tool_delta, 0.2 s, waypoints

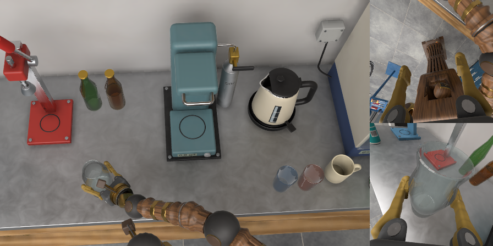R -268 1373 436, -68 45 58, 64 0 77, 88. L -64 1066 123, 0 100 0, 66 0 75, 100. Camera 1510, 1 91 42, 100 -1 0

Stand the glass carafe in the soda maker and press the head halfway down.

R534529474501501500491 L500500500500500500500
